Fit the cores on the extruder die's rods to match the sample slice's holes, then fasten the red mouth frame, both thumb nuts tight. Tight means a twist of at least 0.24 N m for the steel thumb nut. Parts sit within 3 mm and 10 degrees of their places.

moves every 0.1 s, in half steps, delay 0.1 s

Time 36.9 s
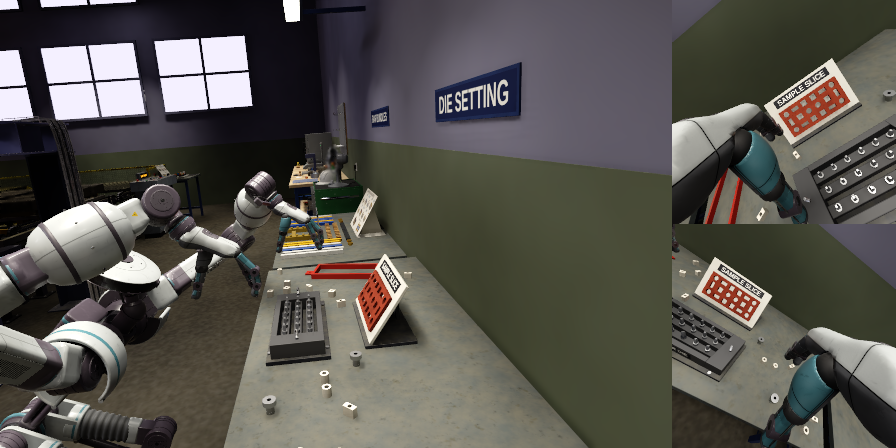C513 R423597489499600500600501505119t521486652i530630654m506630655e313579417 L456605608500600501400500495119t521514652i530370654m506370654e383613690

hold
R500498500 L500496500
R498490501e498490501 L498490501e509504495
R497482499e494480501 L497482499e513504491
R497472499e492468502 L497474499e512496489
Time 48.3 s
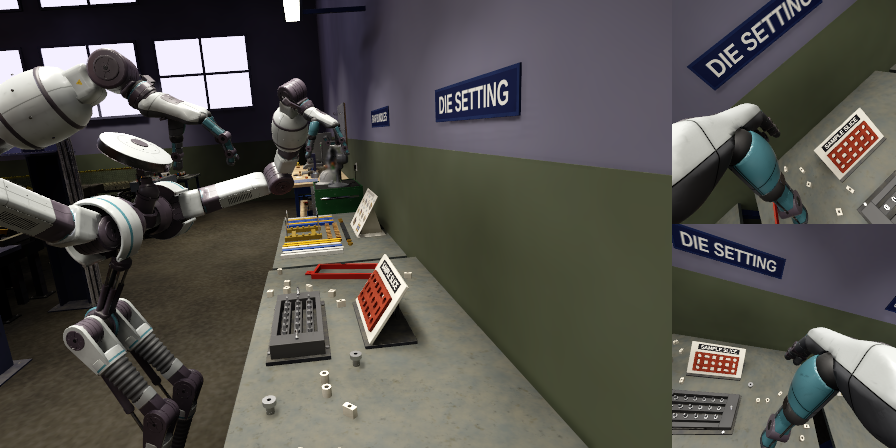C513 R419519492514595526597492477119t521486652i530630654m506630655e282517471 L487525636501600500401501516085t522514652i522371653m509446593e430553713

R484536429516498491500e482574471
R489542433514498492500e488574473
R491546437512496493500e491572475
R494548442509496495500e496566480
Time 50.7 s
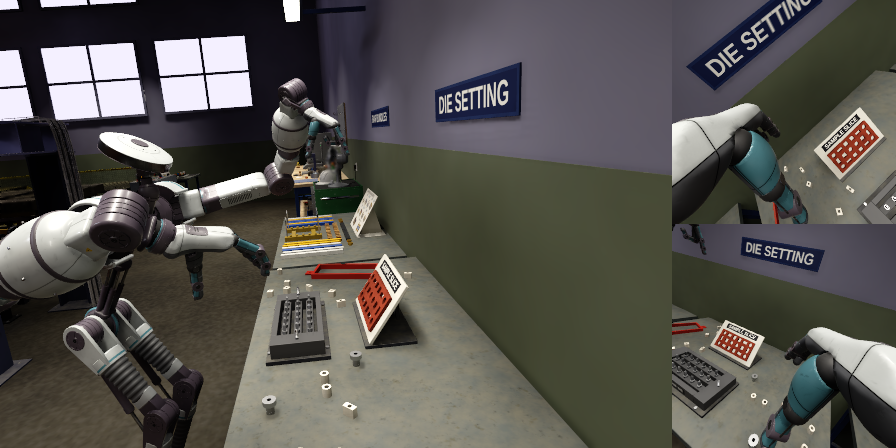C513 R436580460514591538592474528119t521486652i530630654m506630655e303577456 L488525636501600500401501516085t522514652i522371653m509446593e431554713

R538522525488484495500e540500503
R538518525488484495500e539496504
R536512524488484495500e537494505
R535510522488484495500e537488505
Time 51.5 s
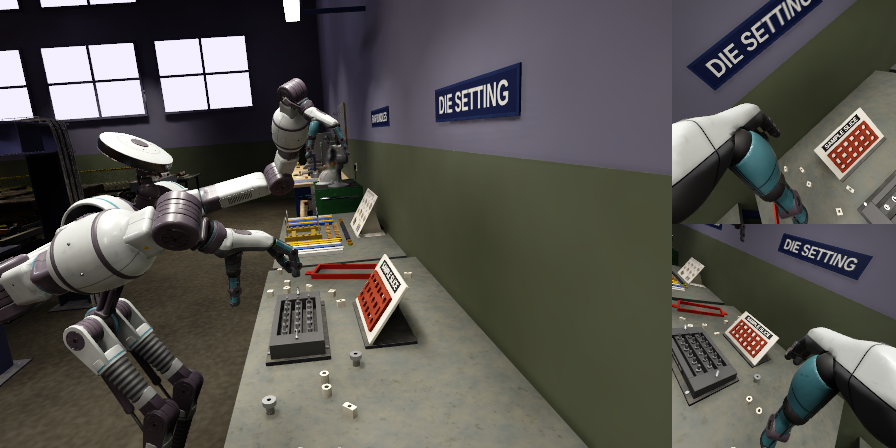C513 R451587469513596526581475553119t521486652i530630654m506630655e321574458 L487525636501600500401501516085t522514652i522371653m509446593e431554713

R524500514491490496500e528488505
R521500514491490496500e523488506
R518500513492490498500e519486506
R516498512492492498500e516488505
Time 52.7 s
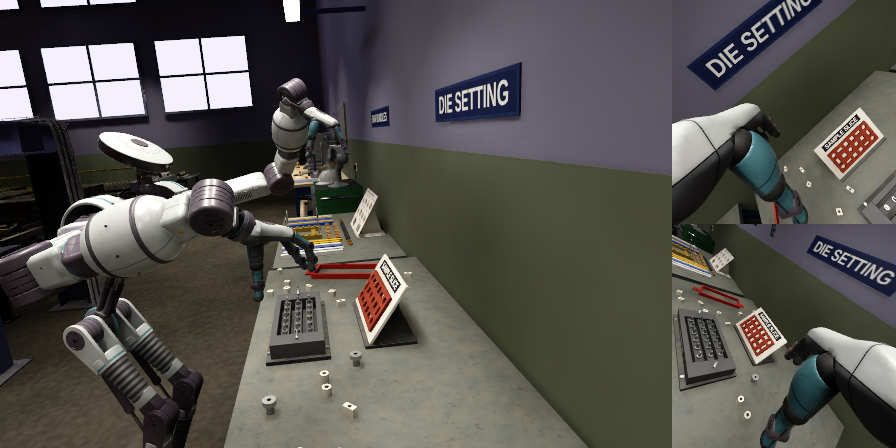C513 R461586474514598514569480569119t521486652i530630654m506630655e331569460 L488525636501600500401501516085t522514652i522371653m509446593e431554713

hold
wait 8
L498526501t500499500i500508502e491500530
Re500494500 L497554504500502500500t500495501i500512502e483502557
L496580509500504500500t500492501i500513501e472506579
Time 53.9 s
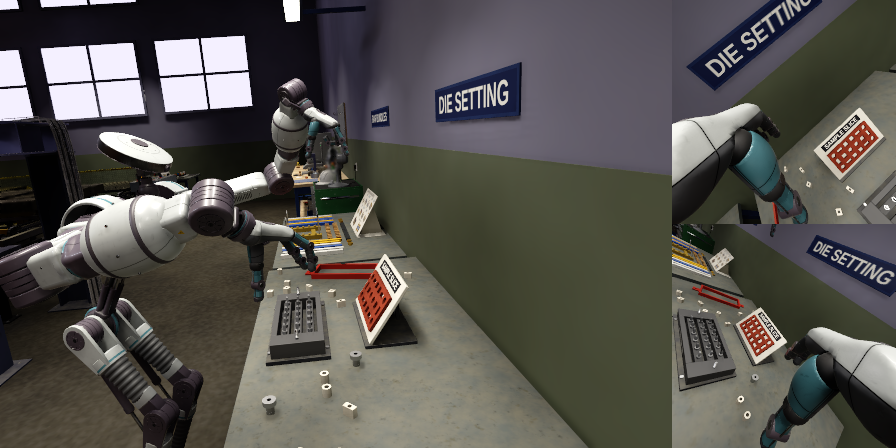C513 R461586474514598514569480569119t521486652i530630654m506630655e331569460 L487527636501600501401501516084t522513652i522373653m509446593e430553715

L494592510497506499500t500491501i500511500e465504587
R499502503 L492608511497506499500t500490500i500510500e467522582
L493608508497506499500t500490500i500510500e478544560
L494610506497506499500t500489500i500511500e483560548
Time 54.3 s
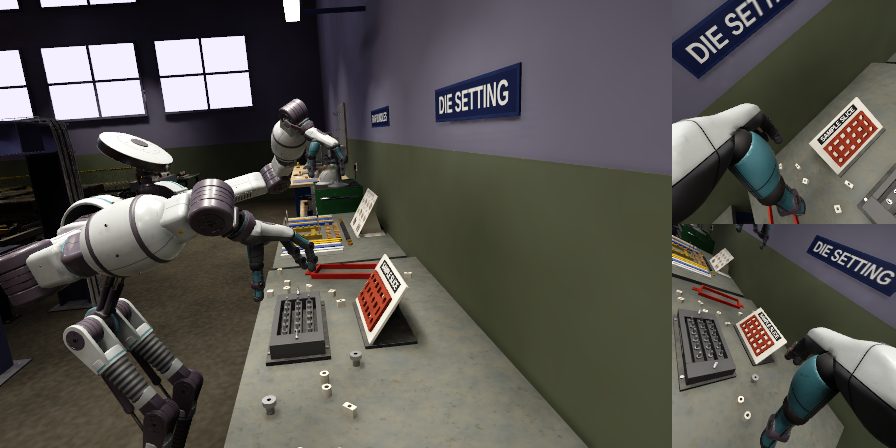C513 R461586474514598514569480569119t521486652i530630654m506630655e331568460 L486546638502600501402501520065t522502653i522389654m509446593e424556731

L496612505498506501500t500489500i500511500e485566540
L495604507498506501500t500489500i500511500e483558536
L493608508498506501500t499489500i500511500e480558538
L493606508497506499500t500489500i500504500e477556537
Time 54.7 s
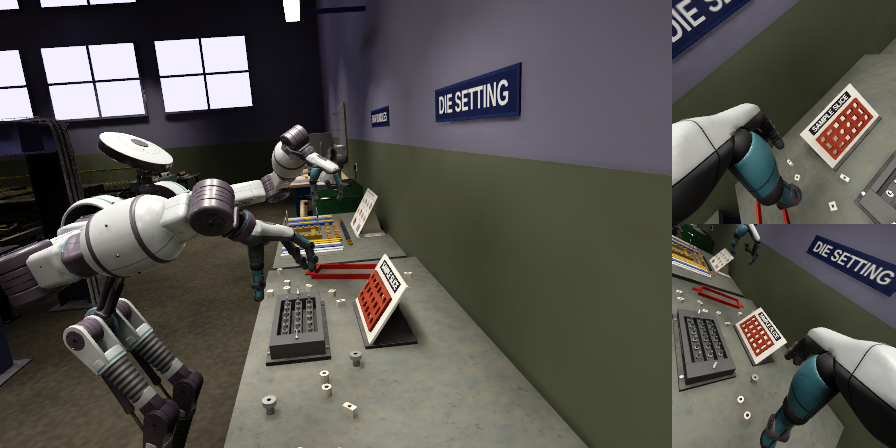C513 R461587474514598514570480569119t521486652i530630654m506630655e331568460 L485569639502600500403502524044t522489653i522403654m509446593e421568740

L493608508500506500500t500490500i500504500e479568529
L492608507500506500500t500490500i500504500
L494608506500504500500t500496499i501508499m500500499
L495608507499504498500t500502500i500500501m500499500
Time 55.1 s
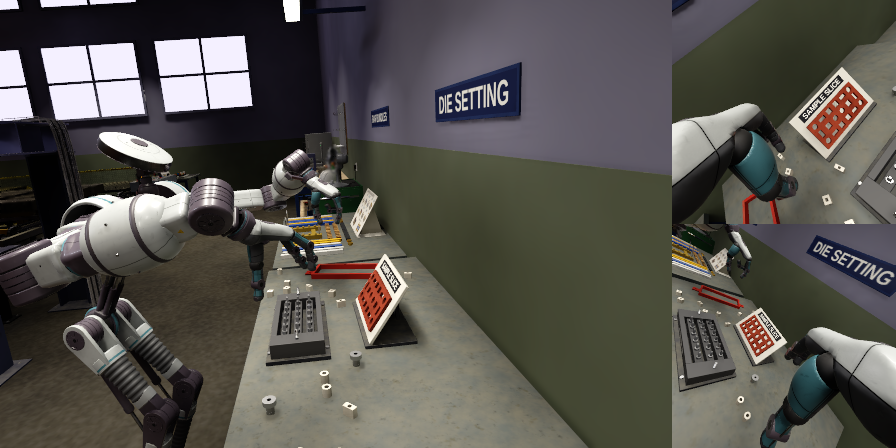C513 R461586474514598514569480569119t521486652i530630654m506630655e331568460 L484592641502600500404502528028t521476653i522410654m509446593e416582747

L495606507499506498500t500500501i500499500m500500501
R500498500498500501500 L493606508500506500500t500498500i500501500m500500501e473544526
L493606508498506501500t501485498i502515497m500500497e472540524
L495608507497506499500t500498500i499500500m500500499e471542522
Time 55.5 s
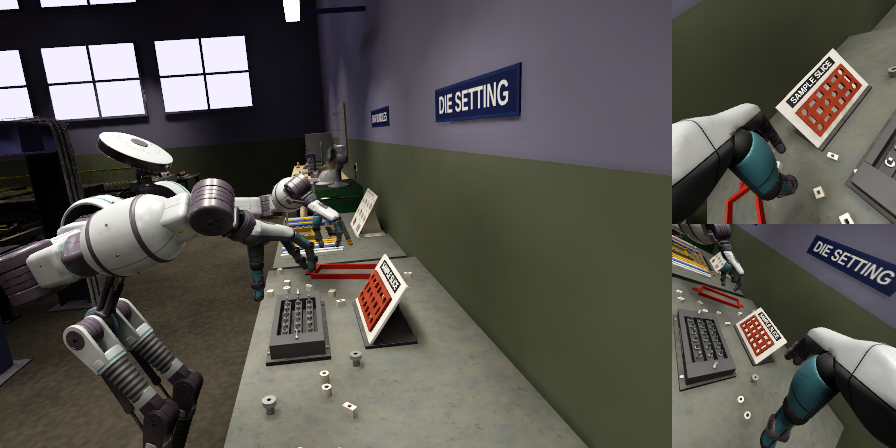C513 R461586474514598514570480569119t521486652i530630654m506630655e331568460 L483614642503600500405503532025t521475653i522412654m509446593e411592752

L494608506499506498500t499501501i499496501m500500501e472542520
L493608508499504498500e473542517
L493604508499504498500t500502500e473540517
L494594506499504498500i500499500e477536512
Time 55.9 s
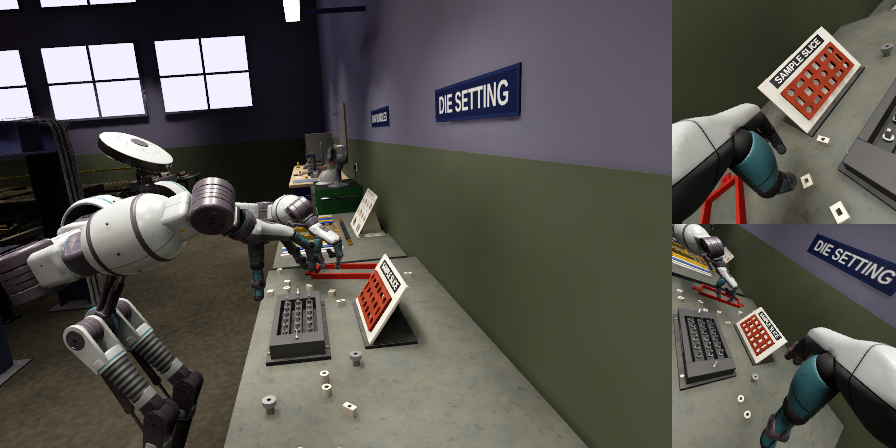C513 R461586474514598514570481569119t521486652i530630654m506630655e332568460 L481637644503600499407503536022t521472654i522413655m509446593e405601757

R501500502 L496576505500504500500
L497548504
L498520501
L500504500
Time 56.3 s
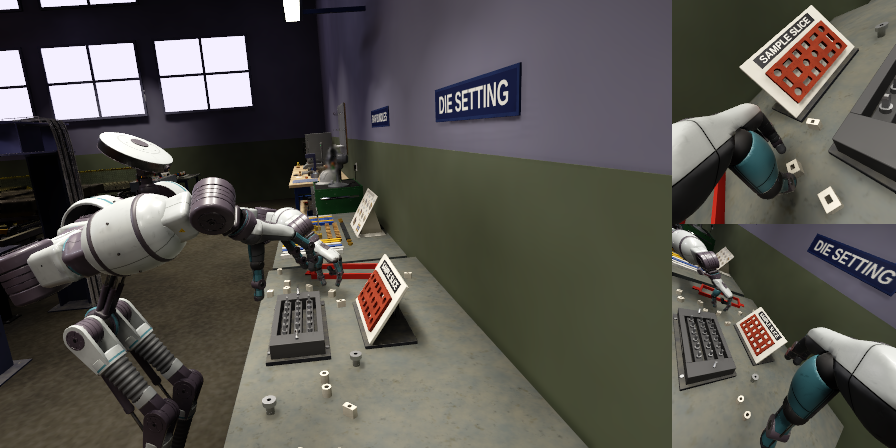C513 R461586474514598514570481569119t521486652i530630654m506630655e332568460 L481653645503600499408503538023t521472653i522413655m509446593e402607758

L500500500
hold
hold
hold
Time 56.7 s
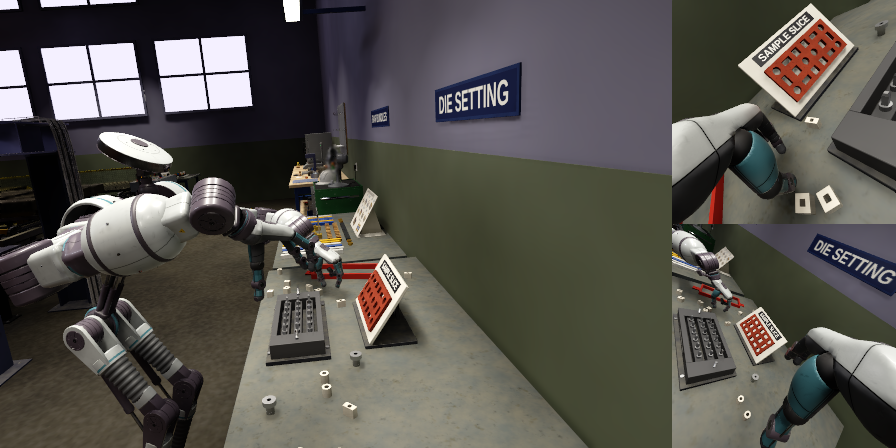C513 R461586474514598514570481569119t521486652i530630654m506630655e332568460 L480654645503600499408503538023t521472653i522412655m509446593e401608758

L487496505499506498500
L473492510499514498500
L468492513500522500500
L468492513500526500500
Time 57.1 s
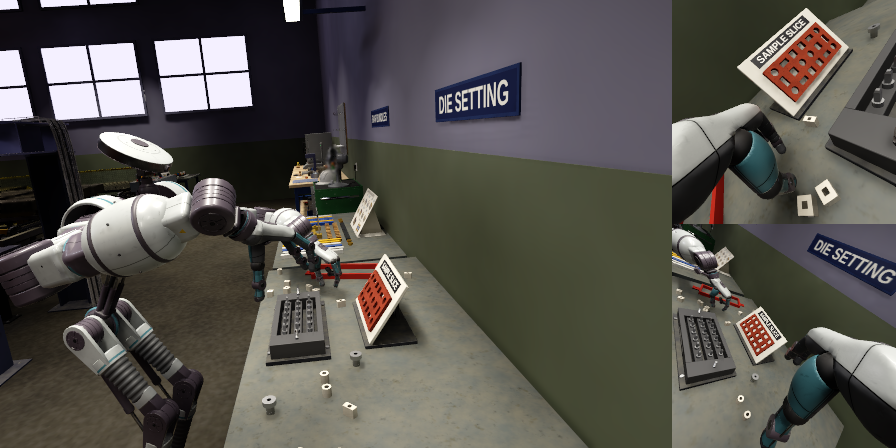C513 R461587474514598514570481569119t521486652i530630654m506630655e332568460 L478653646504600498410504542023t521472653i522412655m509446593e399607761

L468494513498530501500
L470496512498530501500
L470502512498526501500
L470508512498520501500
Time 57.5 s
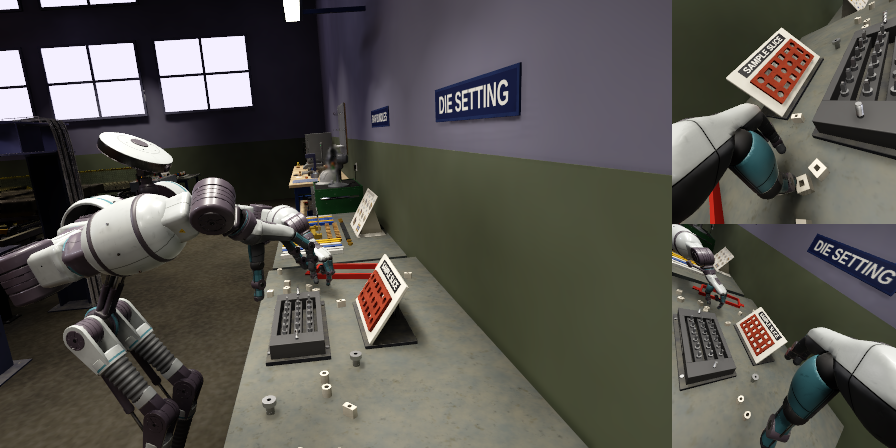C513 R461586474514598514570481569119t521486652i530630654m506630655e332568460 L471652648504600498420504560023t521472653i522412655m509446593e394604767

L481510508
L495508503501504502500e499492503
L500504500
hold
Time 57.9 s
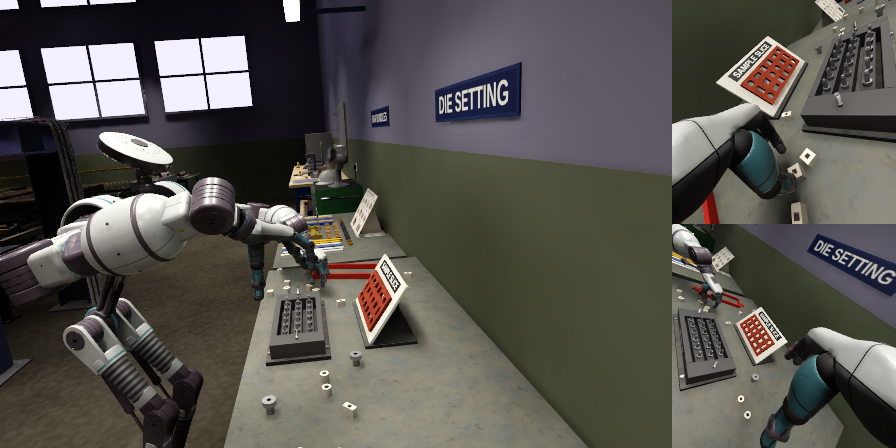C513 R461586474514598514570481569119t521486652i530630654m506630655e332568460 L467654650503600497426504567023t521472653i522412655m509446593e391602770

hold
hold
L496508502500498500500t500498500i500502500
L492516502t500495500i500505500
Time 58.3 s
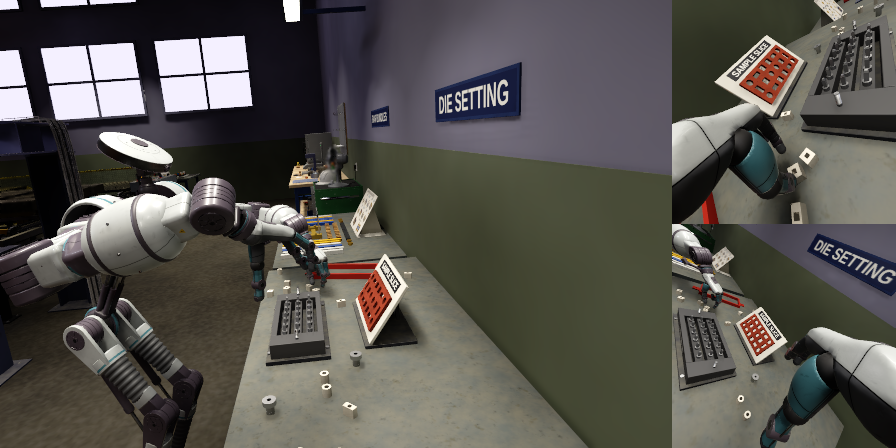C513 R461586474514598514570481569119t521486652i530630654m506630655e332568460 L467654650503600498426504568023t521472653i522412655m509446593e391602770

L488520504500498500500t500495500i500505500
L490520503500496500500t500495500i501506500
L495526503t500496500i501506500
L498528501t500496500i501506500
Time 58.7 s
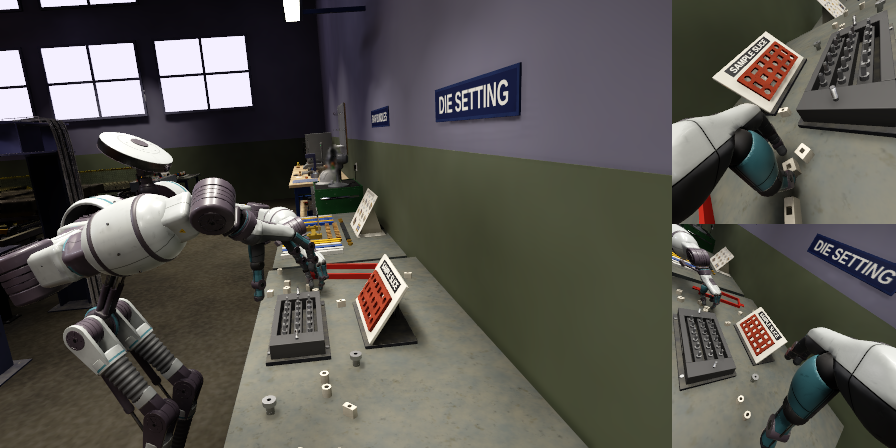C513 R461586474514598514570481569119t521486652i530630654m506630655e332568460 L465658651503600498425504566015t521467653i523418655m509446593e390603771

L500520500t500496500i501505500
L500508500t500496500i500501500
Lt500496499i500505499m500500499
Lt501491497i501510497m500501496
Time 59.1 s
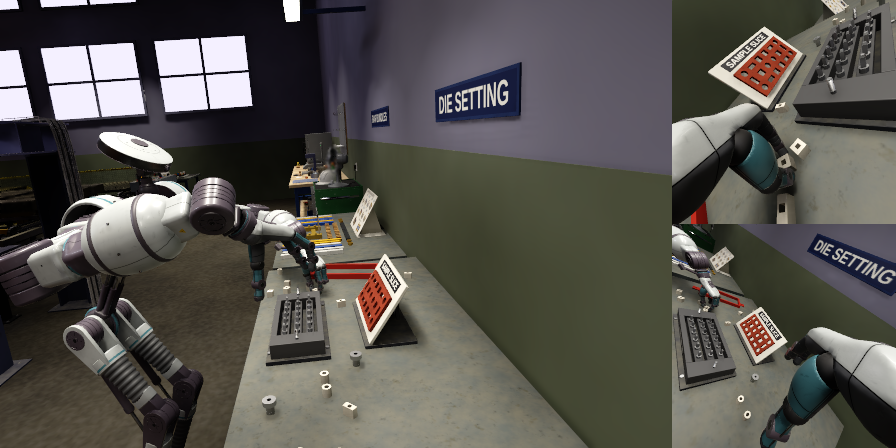C513 R461586474514598514570481569119t521486652i530630654m506630655e332568460 L465661651503600498425504566009t522464654i524422655m509446593e389605771

Lt501487496i502515495
Lm500500496
L500496500t501486497i502514496m500500496
L500474496m500500496
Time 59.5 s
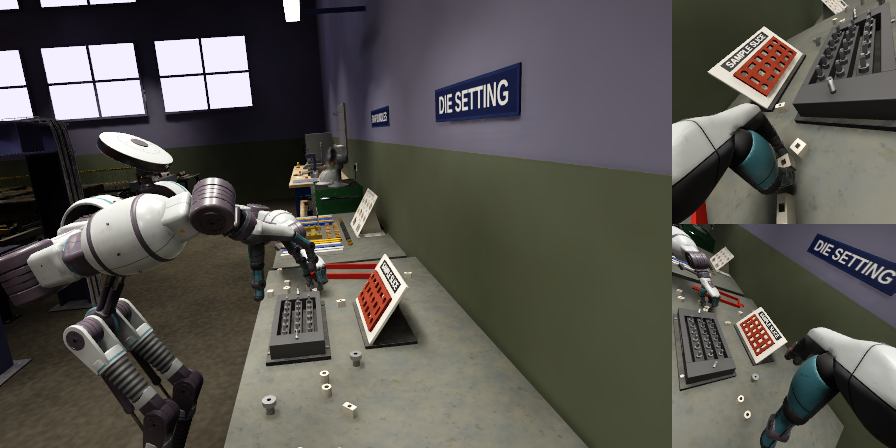C513 R461586474514598514570481569119t521486652i530630654m506630655e332568460 L465662651503600498425504566008t521463653i524424655m509446588e389605771

L501448488500496500500m500500496
L499432464500486500500
L498428437500476500500m500500496e553496455
L500436416500472500500e571504434
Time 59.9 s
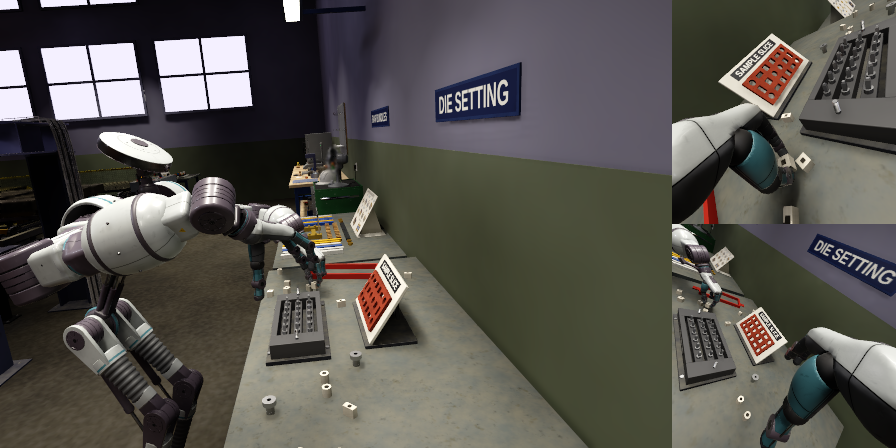C513 R461586475514598513570481569119t521486652i530630654m506630655e332568460 L465651646503600497420504560007t521463653i524424655m509446584e392604769

L501446404502472499500m500500496e580510416
L501458400503472501500e583514401
L501460397502472499500t502486496m500499498e581512393
L500470395502472499500e578512383
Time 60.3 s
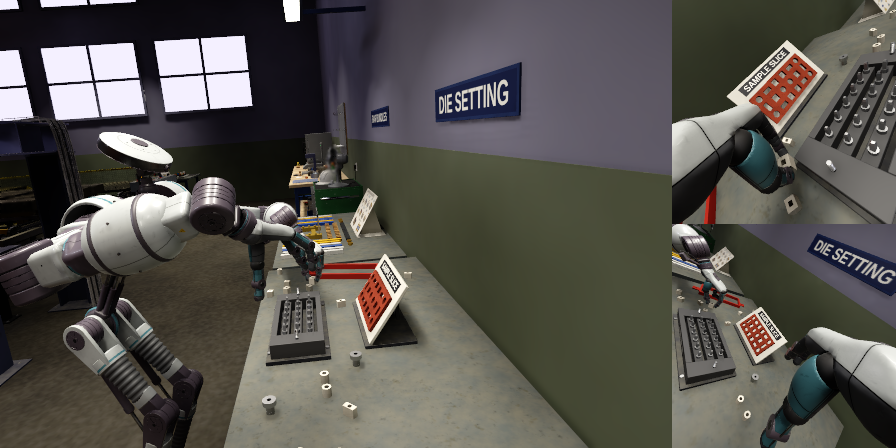C513 R461586474514598514570481569119t521486652i530630654m506630655e332568460 L465640626503600498410504543007t521463653i524424655m509446580e407605752

L499474392502472499500e574508376
L500478391502472499500e567504371
L500484391502472499500e558502367
L500486391502472499500e550500364
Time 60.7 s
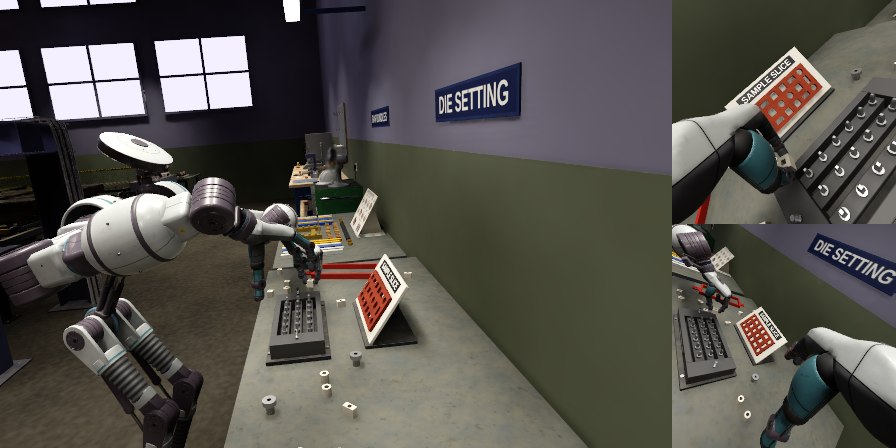C513 R461586474514598513570481569119t521486652i530630654m506630655e332568460 L465634604504600499403504523008t521462653i524424655m509445579e422607727

L498492390502472499500e541500362
L498500390502472499500e532502360
L499506394502472499500e521502366
L500522411502478499500e509508391
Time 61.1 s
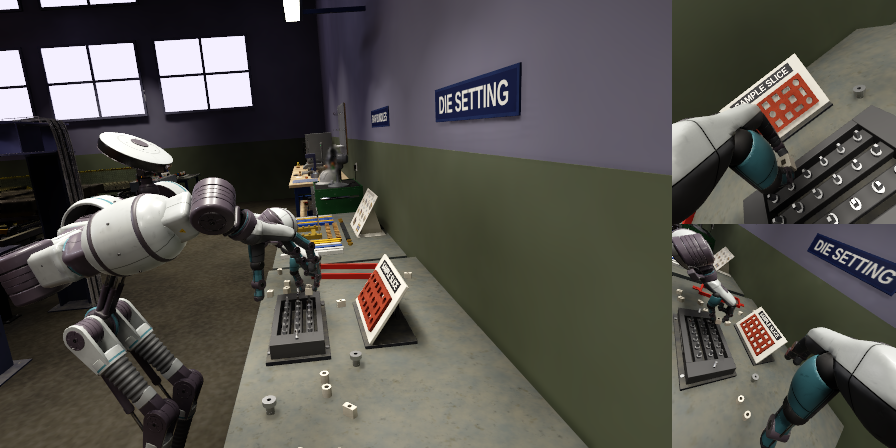C513 R461586474514598513570481569119t521486652i530630654m506630655e332568460 L464633581503600500400503503008t521462653i524424655m509445579e431607698

L499532435501484497500e500514420
L500528466499490498500e498514458
L501514488
L501506502
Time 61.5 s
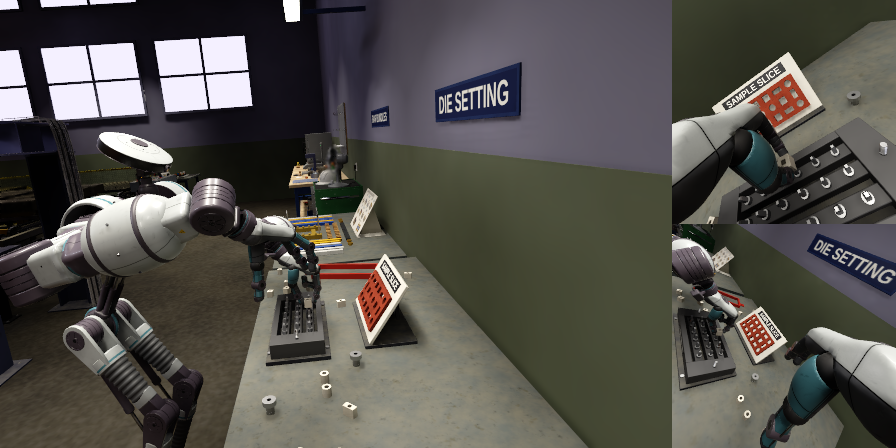C513 R461587474514598514570481569119t521486652i530630654m506630655e332568460 L464638569504600500400504492008t521462653i524424655m509445579e431609680

hold
hold
hold
L499504498500498500500
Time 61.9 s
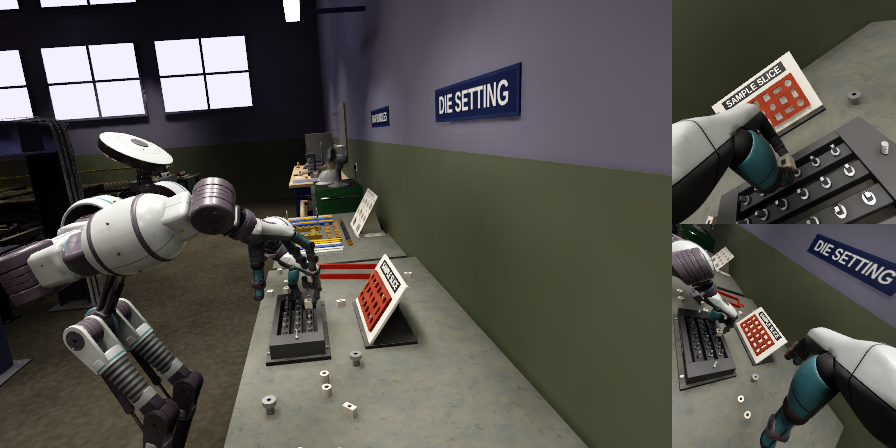C513 R461586474514598514570481569119t521486652i530630654m506630655e332568460 L464638570504600500400504492008t521462653i524424655m509445579e431610680

L498510501500496500500
L498518501500496500500
L500522500
L500524500
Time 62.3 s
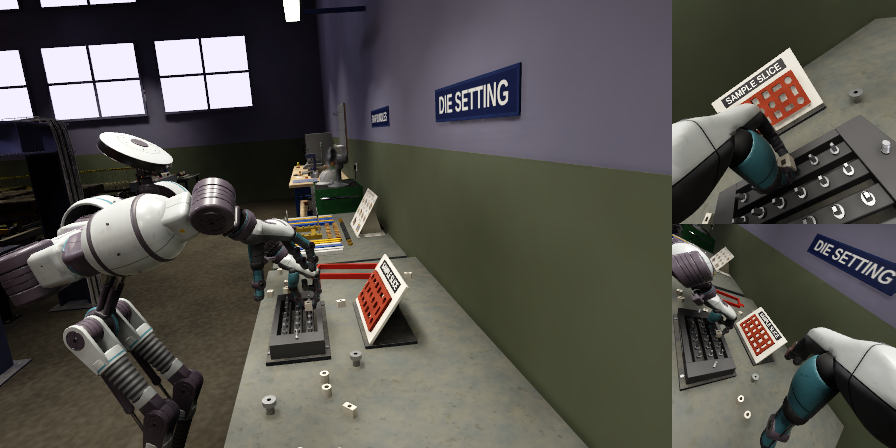C513 R461586474514598514570481569119t521486652i530630654m506630655e332568460 L464641570504600500401504490008t521462653i524424655m509445579e431611680

L500522500
L498514501
hold
hold
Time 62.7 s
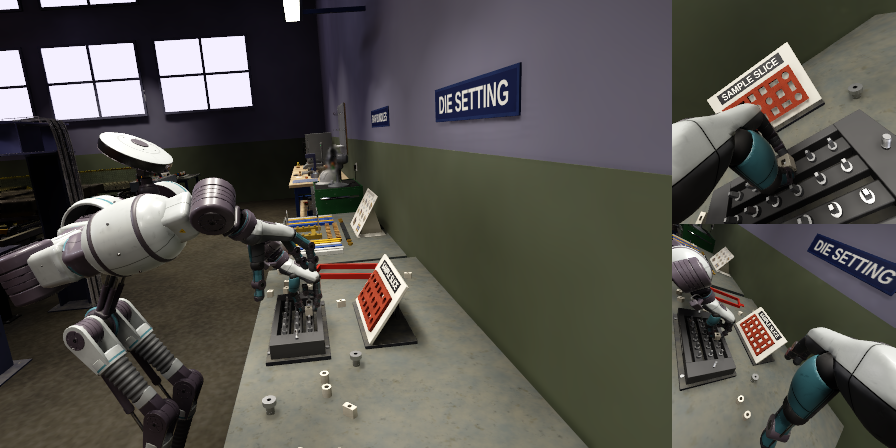C513 R461586474514598514570481569119t521486652i530630654m506630655e332568460 L464645570504600500401504490008t521462653i524424655m509445579e430614680

L500502500t502490498i502511497m500499500
Lt501497499i501504499m500499500
Lt500501500i500499500m500501500
Lm500501500
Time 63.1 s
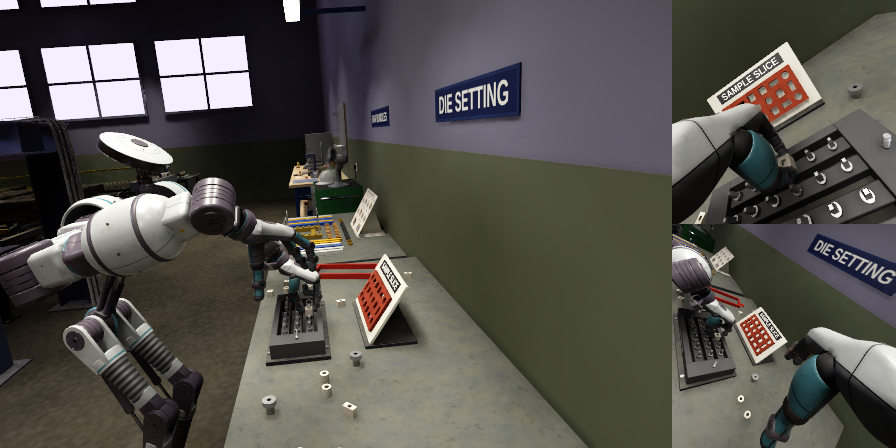C513 R461586474514598514570481569119t521486652i530630654m506630655e332568460 L464645570504600500401504490009t521463653i524423655m509444579e430614680

Li500499500
Lt500501500
Lt500503500i499498500
Lt500505500i499494499m500500504
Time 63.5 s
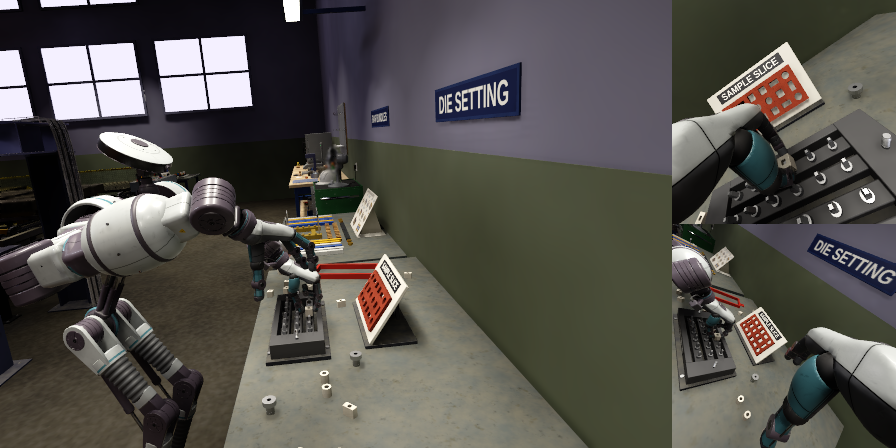C513 R461586474514598514570481569119t521486652i530630654m506630655e332568460 L464645570504600500401504490011t521465653i524421655m509445579e430614680

Lt500503500i499495499
Lt500499500i500499500m500501509
L500482500t500502500i500498500m500500508
L500456500t500506500i499495500m500500507e509472495
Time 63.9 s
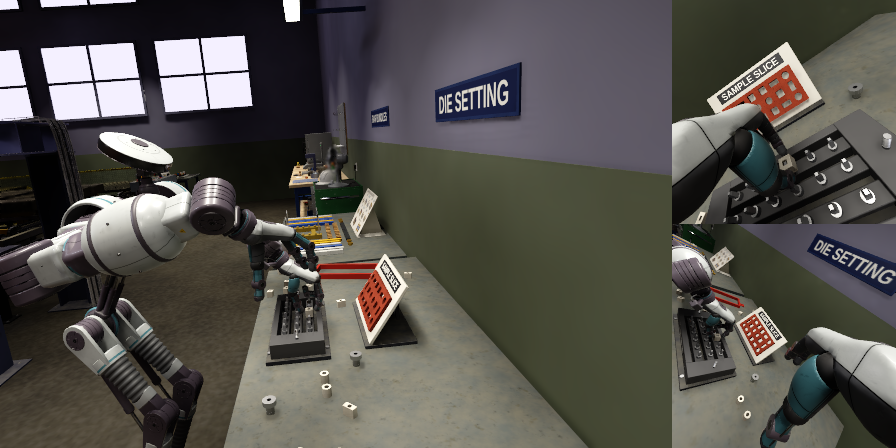C513 R461586474514598514570481569119t521486652i530630654m506630655e332568460 L464645570504600500401504490015t521467653i523417655m509446586e430614680

L515434515t500509500i499492500m500500503
L534428538m499500503
L553436560500498500500
L563446571e506464554
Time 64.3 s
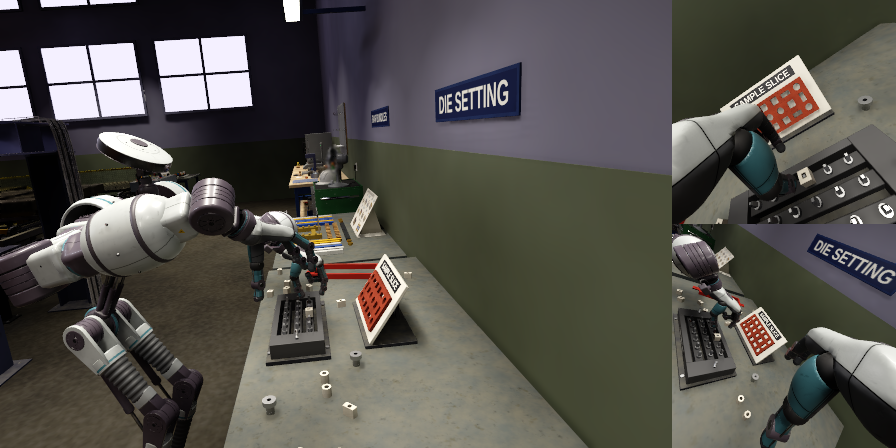C513 R461586474514598514570480569119t521486652i530630654m506630655e332568460 L469631575504600500401504490027t521475653i522409655m508446592e432607683

L567456573501498502500e504466559
L568460575e500470559
L568468575500498500500e497478558
L571468577e495478557
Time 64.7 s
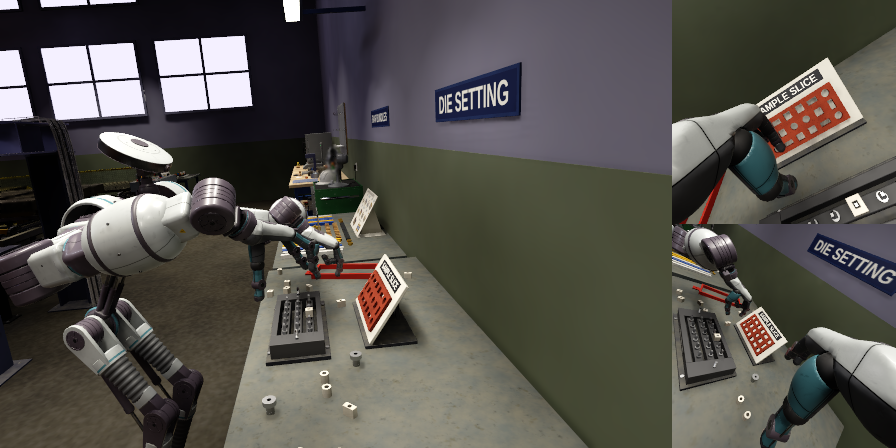C513 R461586474514598514570481569119t521486652i530630654m506630655e332568460 L483622590503600501401503488028t521476653i522409655m508446593e433601695

L569476578e494484556
L572476579499498498500e492482552
L570484580e491486550
L572486579e491486546
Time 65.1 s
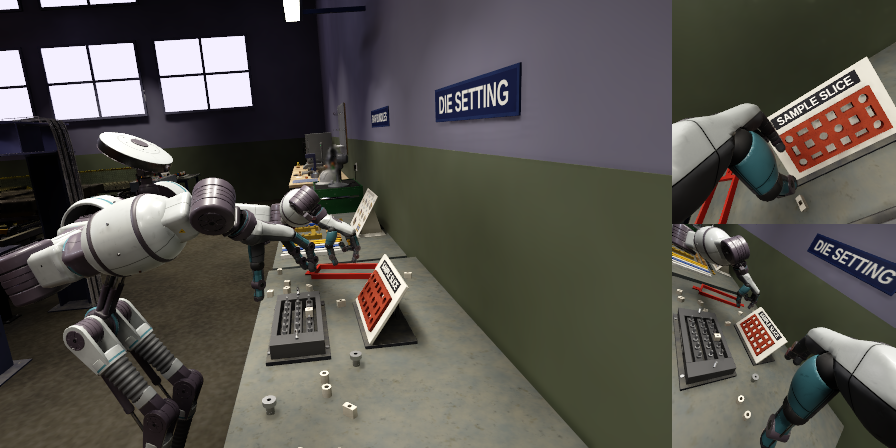C513 R461586474514598514570481569119t521486652i530630654m506630655e332568460 L498617607504600501401504487028t521476653i522409655m508446593e432597706

L570494580e491490541
L572496579499498498500e490492540
L573502581e489494535
L571510582e488500533
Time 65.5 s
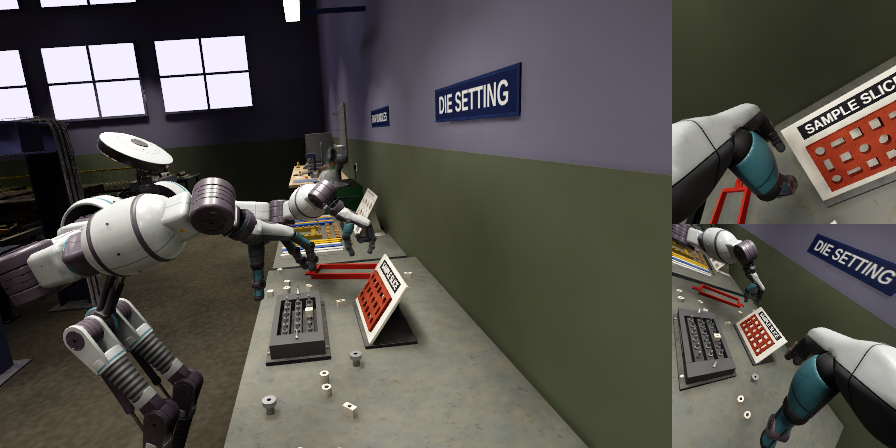C513 R461586474514598514570481569119t521486652i530630654m506630655e332568460 L514616623503600501401503486028t521476653i522409655m508446593e430594715

L570516580e490500528
L569528578502498499500e490504524
L568536575e492508518
L563548571499498498500e491514516
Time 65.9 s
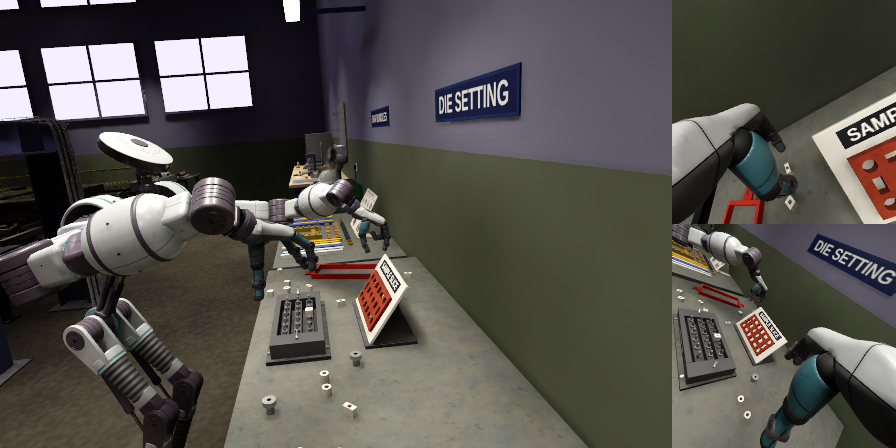C513 R461586474514598513570481569119t521486652i530630654m506630655e332568460 L529619640503600501401503486028t521476653i522409655m508446593e428593721

L557564564499498498500e490522515
L549574558e491526509
L538590545501498497500e491534505
L530596534e490536503
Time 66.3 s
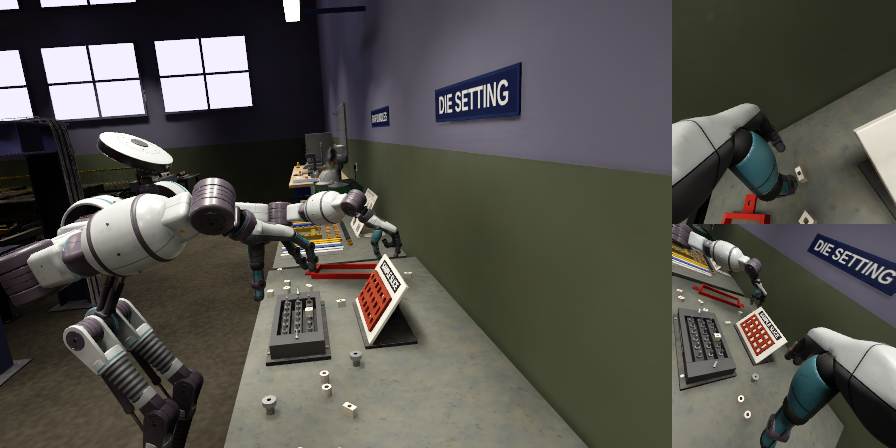C513 R461586474514598513570481569119t521486652i530630654m506630655e332568460 L541633653503600501401503485028t521476653i522409655m508446593e426597723

L518598520
L509588509499498498500
L503560501
L500528500
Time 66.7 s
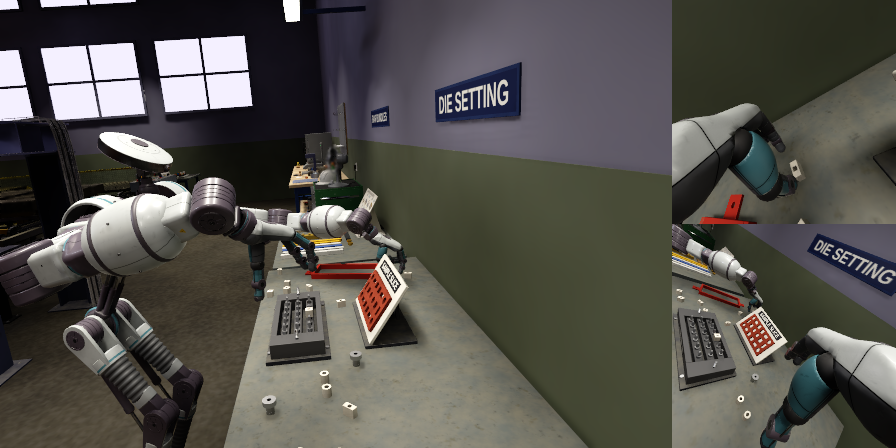C513 R461586474514598513570481569119t521486652i530630654m506630655e332568460 L545652657503600501401503484028t521476653i522409655m508446593e425605723

L499506498
L499502498
hold
hold
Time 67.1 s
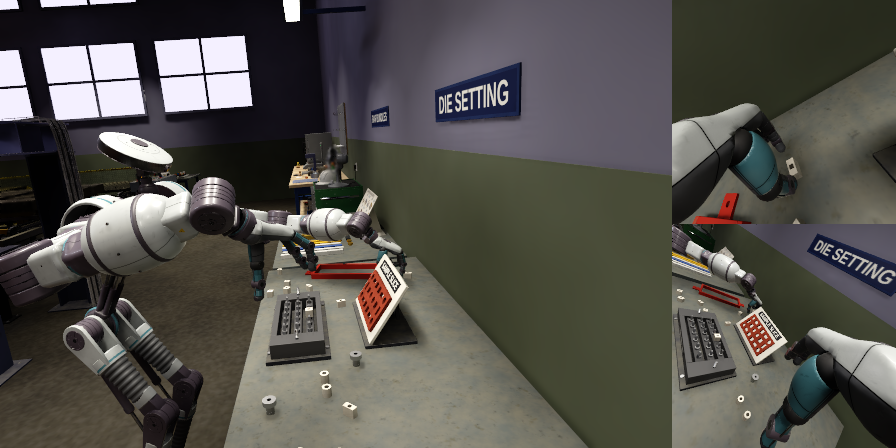C513 R461586474514598514570481569119t521486652i530630654m506630655e332568460 L545654657504600500401504483028t521476653i522409655m508446593e424607723

L502516499t500498500i500501500
L502532499t500495500i500505500
L501538497t500494500
R500500500 L502530499i500506500
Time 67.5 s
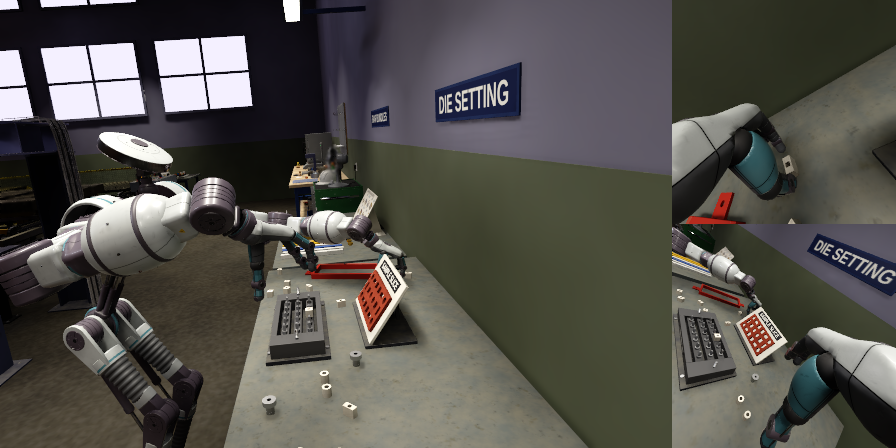C513 R461586474514598514570481569119t521486652i530630654m506630655e332568460 L545658657504600501401504483024t521473653i522411655m508446593e424608722

L500520500t500496500i500506500
Lt500496500i501506500
Lt500496500i501506500
Lt500496500i500501500
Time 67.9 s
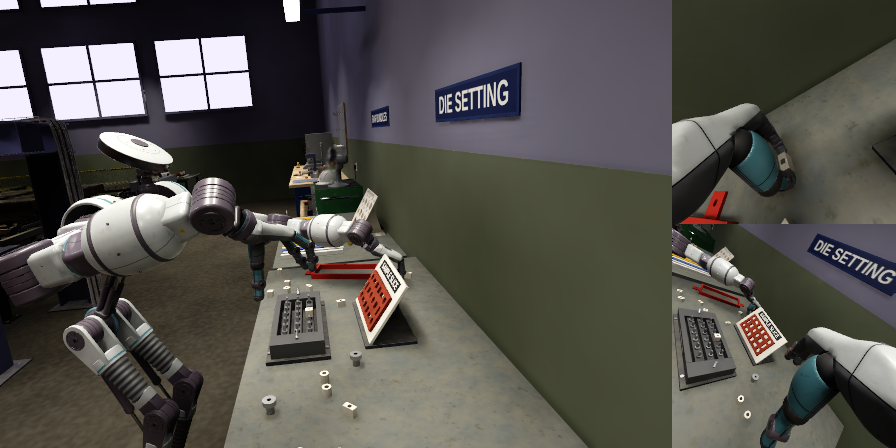C513 R461586474514598514570481569119t521486652i530630654m506630655e332568460 L545661657504600501401504483016t521468653i523417655m508446593e423610721

Lt500496499i500505499
Lt501491498i501510497m501500496
Lt501487497i502515496
Lm500500496
L500494500t501486496i502514496m500500496
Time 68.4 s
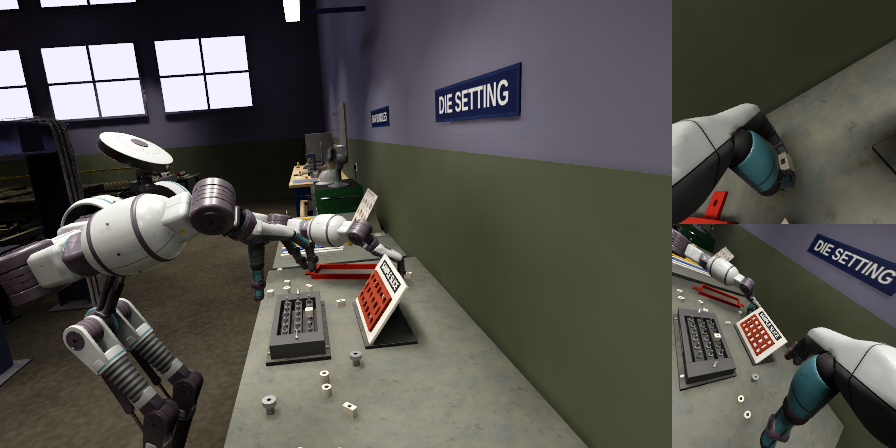C513 R461586474514598514570481569119t521486652i530630654m506630655e332568460 L545661657504600501401504483014t521467653i523419655m509446589e423610721

L499470498500502500500m500500496e504482507
L498440496500508500500m500500496e507470510
L491412491500518500500e503462519
L482396483500526500500t502486497m500500496e502458524
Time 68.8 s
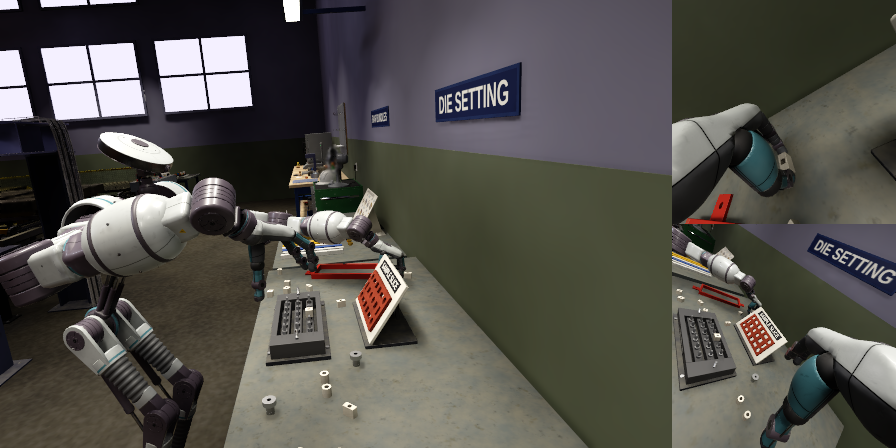C513 R461586474514598514570481569119t521486652i530630654m506630655e332568460 L545655656504600501401504486013t521466653i523420655m509446585e424607723

L470396470500532500500e502460524
L461402457500534500500m500500496e500464521
L451414447499534503500e500470516
L441424436499532503500m500499498e501474511
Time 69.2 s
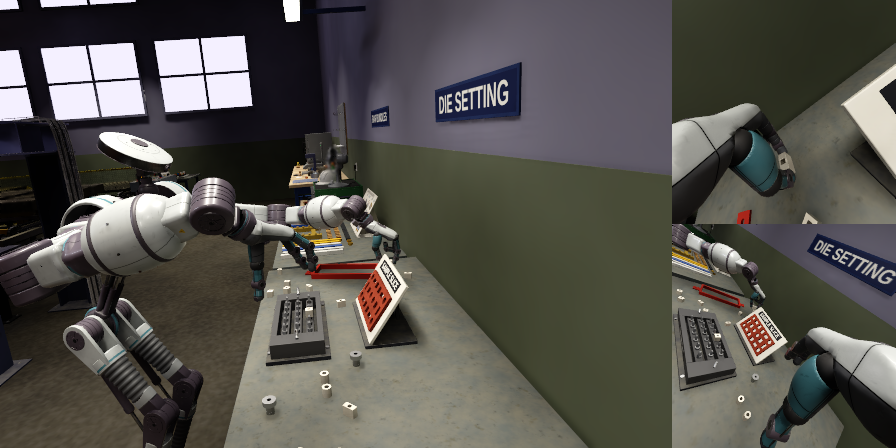C513 R461586474514598514570481569119t521486652i530630654m506630655e332568460 L539634651505600500400505507014t521467653i523420655m509446580e424599728

L431440430499532503500
L429444427498534501500
L425458424499534503500
L423468421499532503500
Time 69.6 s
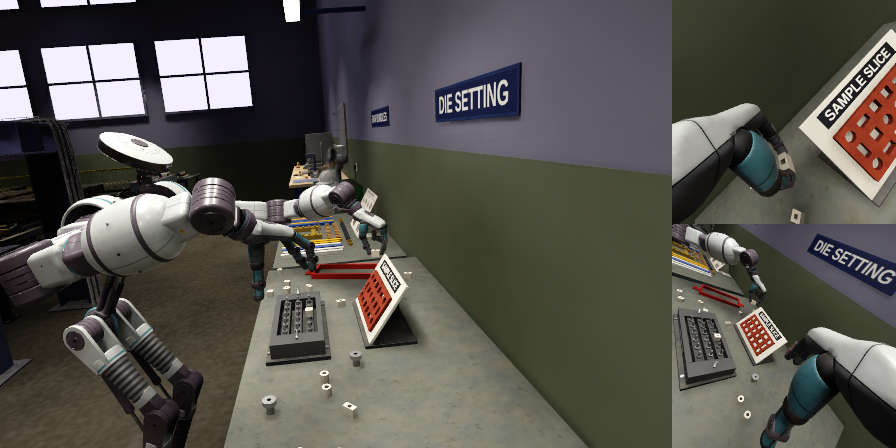C513 R461586474514598514570481569119t521486652i530630654m506630655e332568460 L525620637505600499405505531014t521467653i523420655m509445578e424595730

L421476417499532503500e506494490
L421482417499534503500e507494487
L421486416499534503500e508500482
L421492416498534501500e508506477
